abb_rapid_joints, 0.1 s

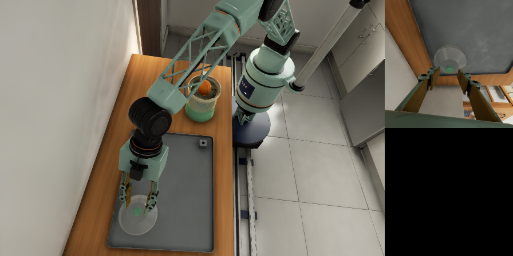R joints -22 48 69 18 39 -35, 1024 467 124, 32 33 -89, -72 70 0, 62. Torso joints 25. Base. Camera 1009 666 903, -32 -42 -85, -88 46 10
MoveAbsJ [-21.8,48.0,68.7,17.6,39.1,-35.3], vmax, fine, tool0;
g_MoveTo 61.7;
Set_torso [25.3];
Set_base [0.0,0.0,0.0];

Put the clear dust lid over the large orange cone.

MoveAbsJ [-22.0,48.9,68.3,17.8,38.5,-35.4], vmax, fine, tool0;
